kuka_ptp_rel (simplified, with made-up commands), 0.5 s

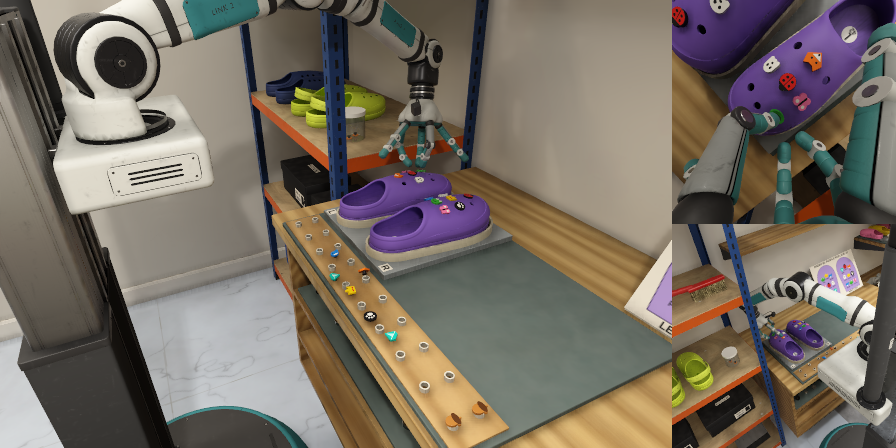R joints -16 70 52 -13 76 -64, 688 127 110, -22 -29 -93, 5 95 -31, 30, tips 0 -23 147, 113 -36 129, 14 18 146, -13 19 147, -111 -36 131. Torso joints 824. Base. Camera 84 -767 541, 34 80 -49, 91 -41 -5

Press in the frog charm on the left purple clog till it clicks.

PTP_REL {A1 0.25, A2 0.90, A3 0.80, A4 -0.27, A5 -1.54, A6 0.16}
GRIP(29.1)
